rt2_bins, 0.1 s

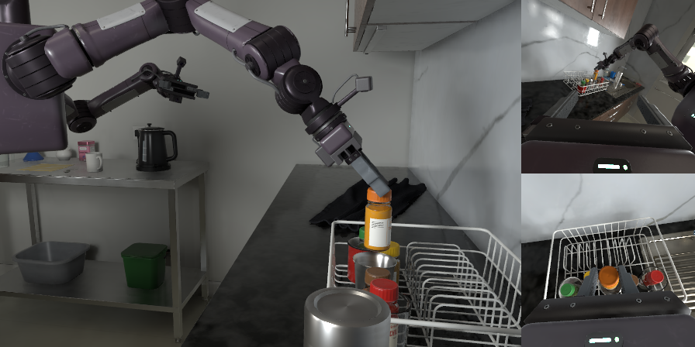R 496 -706 252, 45 -50 -74, -74 -67 0, 38. L 498 33 408, -12 -99 -7, -97 10 24, 110. Camera -61 -1167 404, 56 81 -19, 82 -57 0

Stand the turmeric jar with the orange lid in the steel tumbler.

0 128 128 119 128 128 128 208 128 128 128 128 128 128 0
